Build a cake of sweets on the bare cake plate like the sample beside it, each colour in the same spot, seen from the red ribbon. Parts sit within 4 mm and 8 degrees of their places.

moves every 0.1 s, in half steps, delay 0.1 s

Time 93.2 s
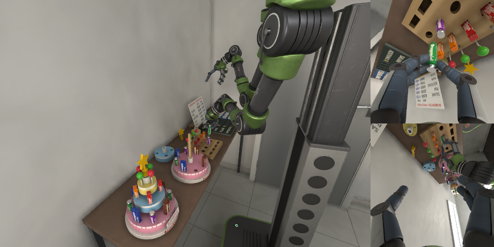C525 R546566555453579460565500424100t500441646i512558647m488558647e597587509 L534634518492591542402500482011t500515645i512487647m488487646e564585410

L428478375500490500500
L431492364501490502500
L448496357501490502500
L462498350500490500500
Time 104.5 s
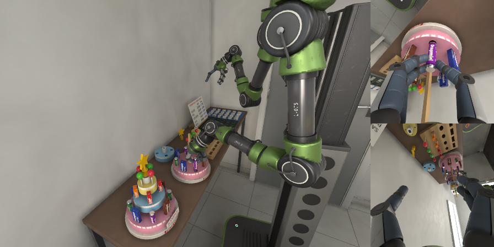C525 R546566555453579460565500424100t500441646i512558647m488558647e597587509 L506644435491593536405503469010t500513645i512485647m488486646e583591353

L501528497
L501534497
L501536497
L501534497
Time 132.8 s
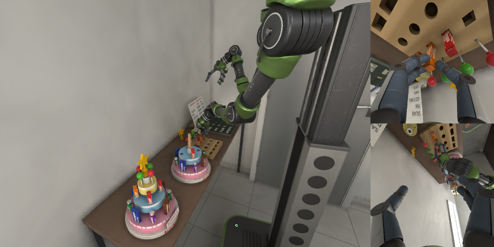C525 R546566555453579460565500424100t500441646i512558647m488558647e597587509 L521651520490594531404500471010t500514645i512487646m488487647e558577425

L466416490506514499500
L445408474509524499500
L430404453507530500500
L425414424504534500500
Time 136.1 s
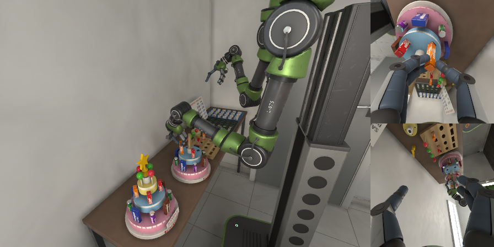C525 R546566555453579460565500424100t500441646i512558647m488558647e597587509 L487627452518595526412503548010t500514645i512487646m488487647e560593378

L501534497
L502534496
L502524496
L502514496
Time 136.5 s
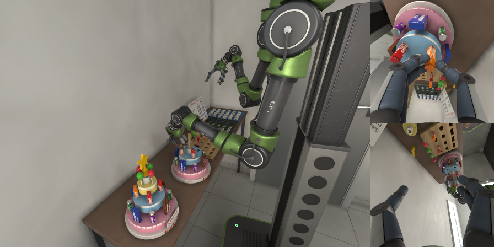C525 R546566555453579460565500424100t500441646i512558647m488558647e597587509 L487633452518595526413503548010t500514645i512487646m488487647e560593377

hold
hold
hold
L501498497t500494498i500505499m500506498
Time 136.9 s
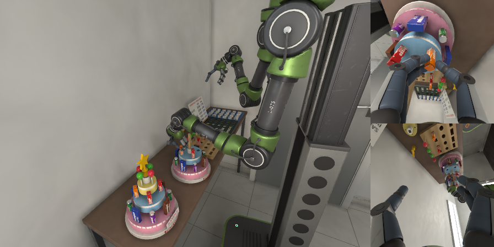C525 R546566555453579460565500424100t500441646i512558647m488558647e597587509 L487634452518595526412503548010t500514645i512487646m488487647e561593377

L501496497t500498499i500502499m500502499
Lt500501500i500499500m500499500
L501492497t500502500i500498500m500498500
L501480497t500503500i500496500m500497500
L501464497t500504500i500495500m500496500
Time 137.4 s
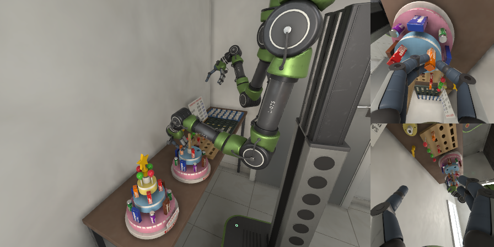C525 R546566555453579460565500424100t500441646i512558647m488558647e597587509 L487633452518595526412503548013t500516645i512486646m488485647e561593377

L503454493498498501500t500507500i500493500m500493500
L508450486498492501500
L514456473498484501500m500496500
L524462458497474502500
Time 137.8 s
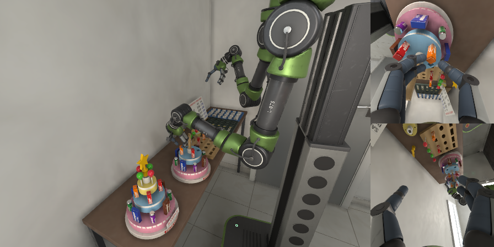C525 R546566555453579460565500424100t500441646i512558647m488558647e597587509 L487627451517595526411503546026t500522645i512479646m488479647e561593377

L532472444496464500500
L538478435494458501500
L546484433494454501500
L551486442492452502500
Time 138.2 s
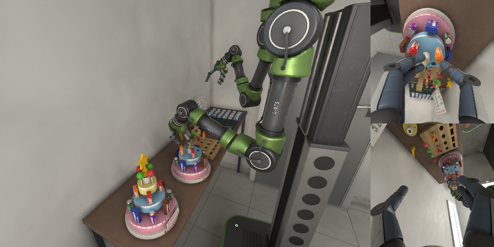C525 R546566554453579460565500424100t500441646i512558647m488558647e597587509 L492622443511596526404503529028t500523645i512478646m488478647e569594371

L559486454492452502500
L567486467493450504500
L572486480493450504500
L578488491495452503500
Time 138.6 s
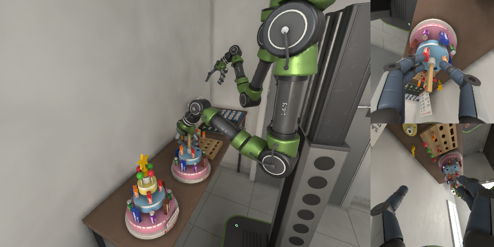C525 R546566554453579460565500424100t500441646i512558647m488558647e597587509 L501620437503597524400503503028t500523645i512478646m488478647e576593364

L576492499495454503500
L569498503495460503500
L553508503497468502500
L538514501498478501500
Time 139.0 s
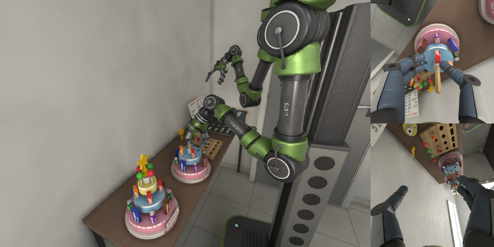C525 R546566554453579460565500424100t500441646i512558647m488558647e597587509 L512619437496598521402500479028t500523645i512478646m488478647e576593359

hold
L511508498
hold
hold
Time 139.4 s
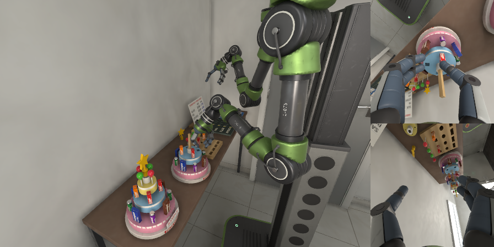C525 R546566555453579460565500424100t500441646i512558647m488558647e597587509 L516621437494598520404500472028t500523645i512478646m488478647e576593358

hold
hold
B499495500
B497486500
B495474500
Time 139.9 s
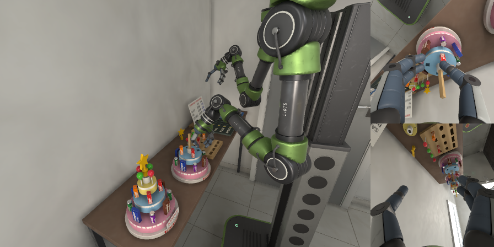C525 R546566555453579460565500424100t500441646i512558647m488558647e598587511 L516621437494598521404500472028t500523645i512478646m488478647e577593360

L508498505498500501500 B493464500
B491456500
B489449500
B488444500
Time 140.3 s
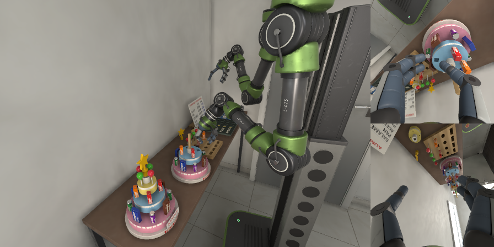C525 R555566569453579460565500424100t500441646i512558647m488558647e608587526 L525621451494598520404500472028t500523645i512478646m488478647e586593376

B488441500
B488440500
B488440500
B488442500
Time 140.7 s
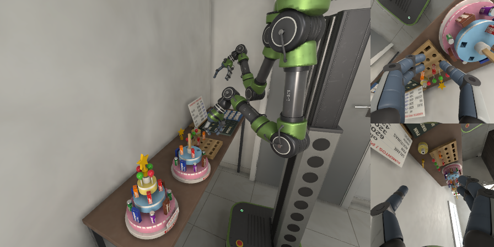C525 R568566591453579460565500424100t500441646i512558647m488558647e621587548 L538621474494598520404500472028t500523645i512478646m488478647e599593398

B489447500
B491454500
B492461500
B494470500
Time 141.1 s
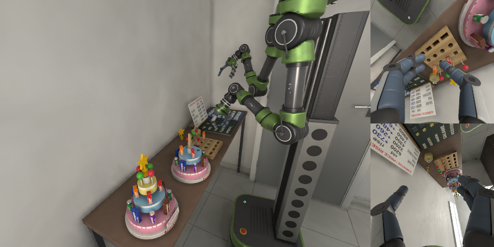C525 R580566611453579460565500424100t500441646i512558647m488558647e632587566 L550621493494598520404499472028t500523645i512478646m488478647e610593415

B496480500
B498491500
hold
hold
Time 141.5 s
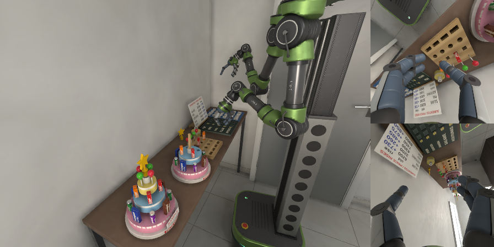C525 R584566617453579460565500424100t500441646i512558647m488558647e634587570 L553621499494598520404499472028t500523645i512478646m488478647e613592420

hold
hold
hold
hold
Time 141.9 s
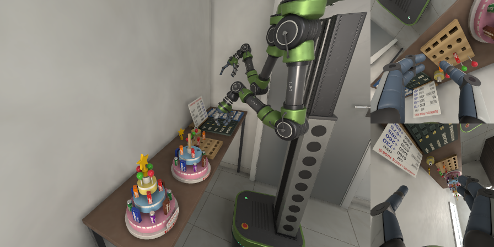C525 R583566616453579460565500424100t500441646i512558647m488558647e634587571 L553621498494598520404500472028t500523645i512478646m488478647e613593420

hold
hold
hold
hold
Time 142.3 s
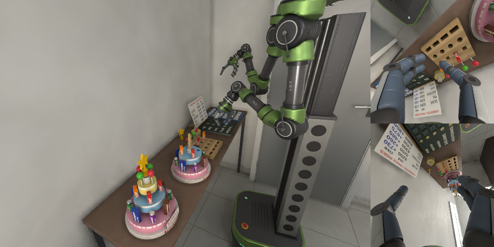C525 R583566616453579460565500424100t500441646i512558647m488558647e634587571 L553621499494598520404500472028t500523645i512478646m488478647e613593420

hold
hold
L484508505
L464518510
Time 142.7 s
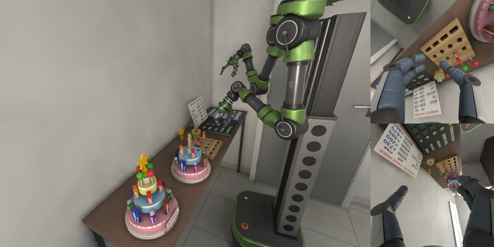C525 R583566616453579460565500424100t500441646i512558647m488558647e634587571 L553621499494598520404500472028t500523645i512478646m488478647e613593420

L434534518
L413546526
L396554532
L388558534
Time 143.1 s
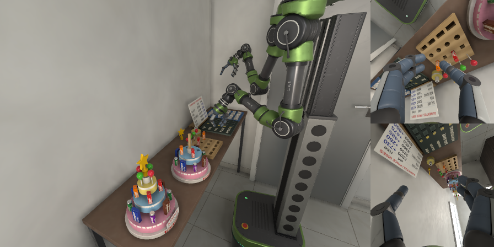C525 R583566616453579460565500424100t500441646i512558647m488558647e634587571 L543627502494598520404500472028t500523645i512478646m488478647e609594428

L384562536
L386564535
L397564531
L415560525
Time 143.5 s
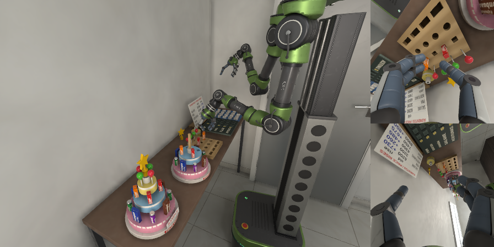C525 R583566616453579460565500424100t500441646i512558647m488558647e634587571 L525637508494598520404500472028t500523645i512478646m488478647e601593439

L442552516
L467542508
L488528503
L497514499500500500500
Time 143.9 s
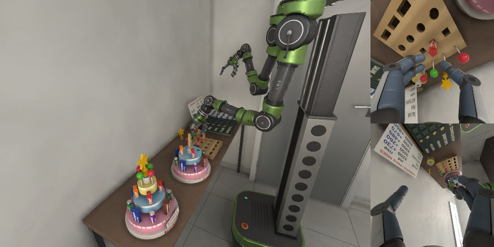C525 R583566616453579460565500424100t500441646i512558647m488558647e635587571 L515645511494598520404500472028t500523645i512478646m488478647e596593443

hold
L501500497
L501500497
hold
L501502497
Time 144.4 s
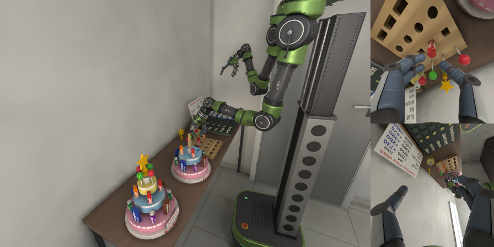C525 R583566616453579460565500424100t500441646i512558647m488558647e635587571 L515646511494598520404500472028t500523645i512478646m488478647e596593443

L500512493500496500500
L498526489500494500500
L498536489
L500540493
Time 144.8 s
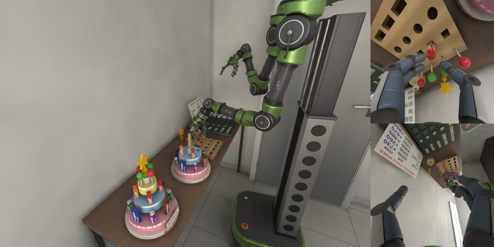C525 R583566616453579460565500424100t500441646i512558647m488558647e635587571 L515649510494598519405500470028t500523645i512478646m488478647e596593443

L501538495501498502500
L502530496
L501520497
hold
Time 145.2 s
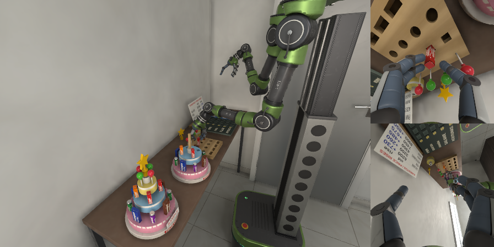C525 R583566616453579460565500424100t500441646i512558647m488558647e635587571 L515655510493598520405500469028t500523645i512478646m488478647e596593443

hold
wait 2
Lt500495500i500505500m500506500
hold
Lm500506500
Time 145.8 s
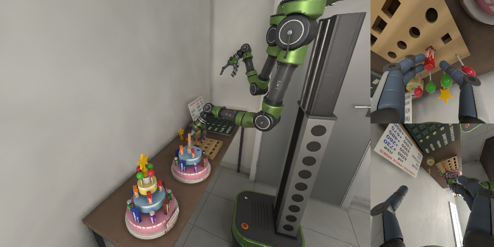C525 R583566616453579460565500424100t500441646i512558647m488558647e635587571 L515655510493598520405500469024t500521645i512480646m488480647e596593443

Lt500495500i500505500m500506500
Lt500495500i500505500m500506500
Lm500506499
Li500505500m500506499
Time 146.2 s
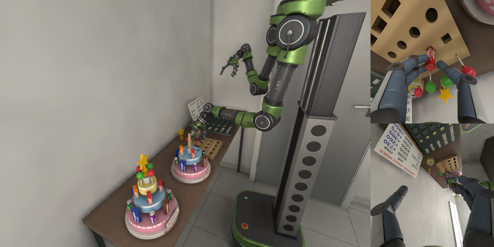C525 R583566616453579460565500424100t500441646i512558647m488558647e635587571 L515655510493598520405500469013t500516645i512485647m488486647e596593443

Lt500498499i500501499m500502499
Lt500494497i500503498m500504498
Lt500490496i500505497m500506497
L502490499i500507498m500508497
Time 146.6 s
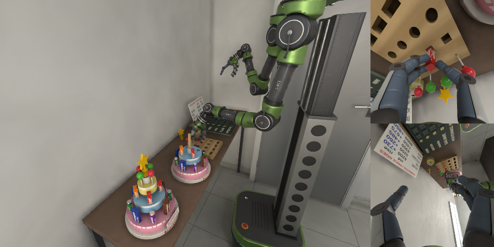C525 R583566616453579460565500424100t500441646i512558647m488558647e635587571 L515655510493598520405500469010t500515645i512486646m488488647e596593443

L502474499
L504456495
L506446490500498500500
L511440472500490500500
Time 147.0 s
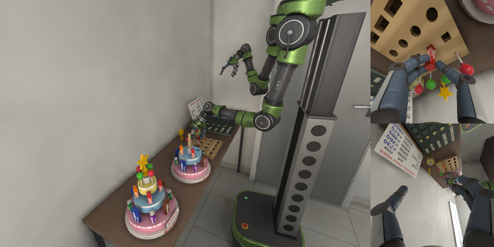C525 R583566616453579460565500424100t500441646i512558647m488558647e635587571 L515651510493598520405500469009t500514645i512487646m488488647e597593442

L519438447500478500500
L528436418500466500500
L535434398500458500500
L534436385501452497500
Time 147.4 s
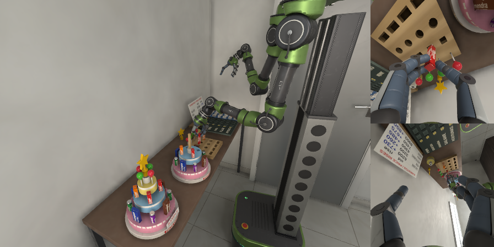C525 R583566616453579460565500424100t500441646i512558647m488558647e635587571 L518642502491598519409499458009t500514645i512487646m488488647e602594437

L526436380499450498500
L512438379499448498500
L494438380500448500500
L476440382500448500500
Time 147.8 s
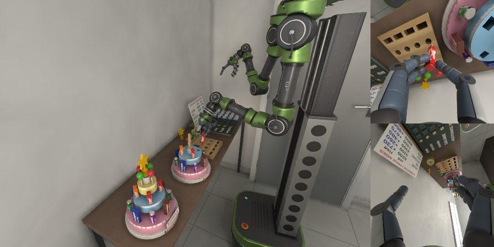C525 R584566616453579460565500424100t500441646i512558647m488558647e635587571 L521632484487598516423500436009t500514645i512487646m488488647e608594431

L463442383500450500500
L457450393499454498500
L458462406497460499500
L467482429497470499500
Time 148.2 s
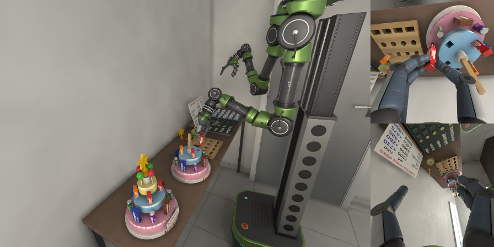C525 R583566616453579460565500424100t500441646i512558647m488558647e635587571 L516623466483598513443501418009t500514645i512487646m488488647e607594433

L479502452498480501500
L489512474
hold
L500506496500498500500
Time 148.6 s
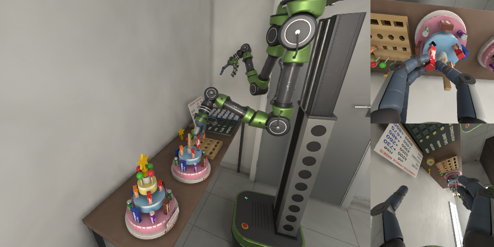C525 R583566616453579460565500424100t500441646i512558647m488558647e635587571 L512623459482598510452500412009t500514645i512487646m488488647e605594433

L501502497
hold
hold
L501500497501502497500
L501502497501506497500
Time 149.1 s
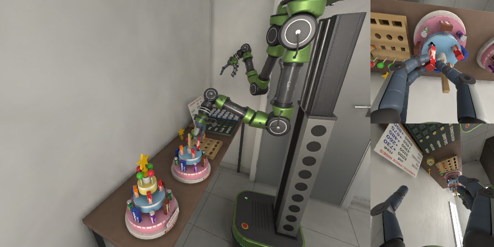C525 R583566616453579460565500424100t500441646i512558647m488558647e635587571 L512624459482598510453500412009t500514645i512487646m488488647e605594433

L501504497501508495500
L502508499501510495500
L502512499
L502516499i500507497
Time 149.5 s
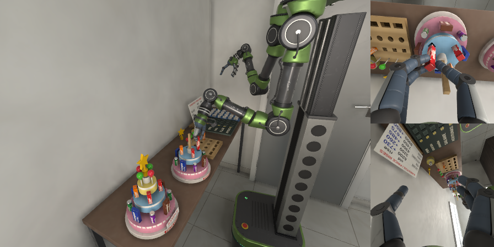C525 R583566616453579460565500424100t500441646i512558647m488558647e635587571 L512625459485598511449502414009t500514645i512487646m488488647e605594434

L503520498
L502522496
L502528496
L501532497
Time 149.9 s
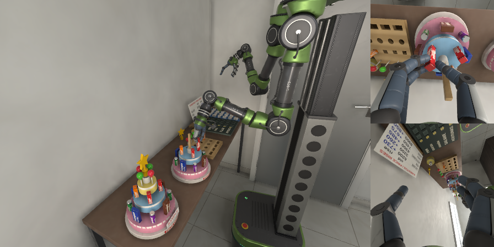C525 R583566616453579460565500424100t500441646i512558647m488558647e635587571 L512628459486598512448503414009t500514645i512487646m488488647e606594433

L501532497
L502530499
L502522499
hold
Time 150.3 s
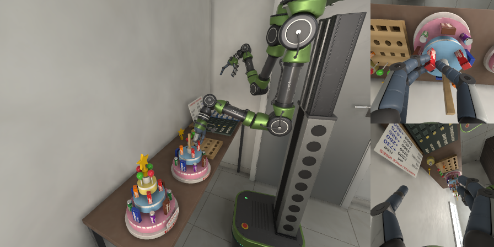C525 R583566616453579460565500424100t500441646i512558647m488558647e635587571 L512633459486598511448503414009t500514645i512487646m488488647e607594433

hold
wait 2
L501498497t500494498i500505498m500506498
Lt500498499i500502499m500502499
L501496497t500501500i500499500m500499500
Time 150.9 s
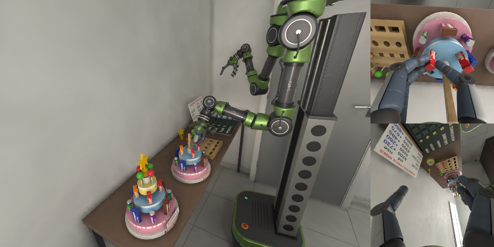C525 R583566616453579460565500424100t500441646i512558647m488558647e635587571 L512634459486598512448502414010t500514645i512487646m488488647e607594433

L501492497t500502500i500498500m500498500
L502480496t500503500i500497500m500497500
L503464498t500504500i500496500m500496500
L505454501t500507500i500493500m500492500
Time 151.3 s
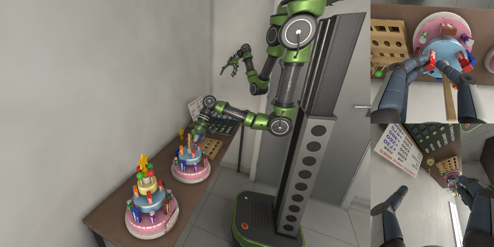C525 R583566616453579460565500424100t500441646i512558647m488558647e635587571 L512632459486598512448502414015t500517645i512484646m488485647e607594433

L511454510500504500500t500505500
L528468528500510500500
L546484547499516498500
L567502570496524498500
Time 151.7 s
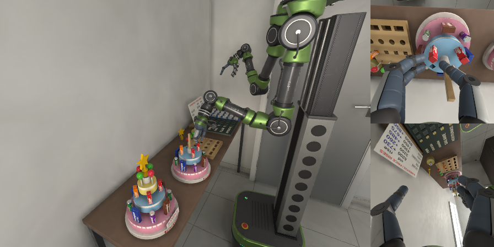C525 R583566616453579460565500424100t500441646i512558647m488558647e635587571 L514626461486598512446502416027t500522645i512478646m488478647e607594433

L582514586496528498500
L588524597496532498500
L587526604496534498500
L576530613495536496500
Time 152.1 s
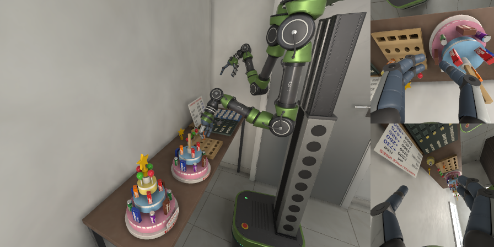C525 R583566616453579460565500424100t500441646i512558647m488558647e635587571 L526628475488599511434501425027t500522645i512478646m488478647e610594430

L563530621495538496500
L539532628495538496500
L519532633495538496500
L497530637496538498500
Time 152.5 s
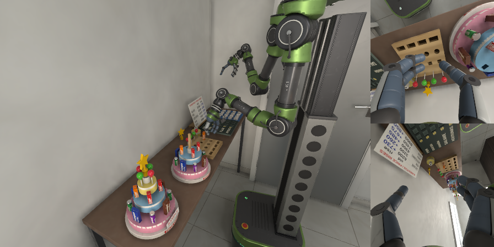C525 R583566616453579460565500424100t500441646i512558647m488558647e634587571 L535633494492599509421500439027t500522645i512478646m488478647e605594434

L480528635496536498500
L467528633496536498500
L460528628496534498500
L459530615498530497500
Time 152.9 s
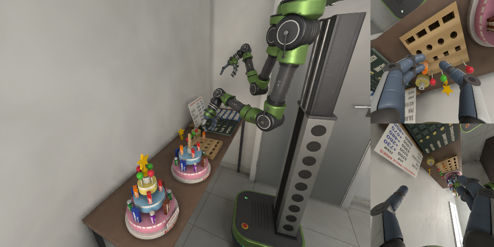C525 R583566616453579460565500424100t500441646i512558647m488558647e634587571 L531638518496600507409499458027t500522645i512478646m488478647e596592449

L465532598499524498500
L476536565499518498500
L486536536
L497526514
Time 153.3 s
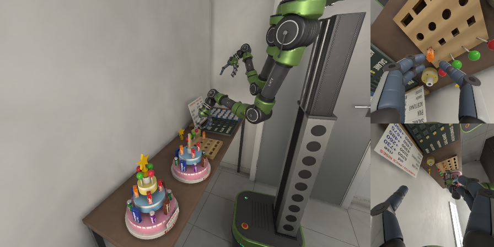C525 R583566616453579460565500424100t500441646i512558647m488558647e635587571 L527643530498600506405500468027t500522645i512478646m488478647e590589459

L499514503
hold
hold
L501500497
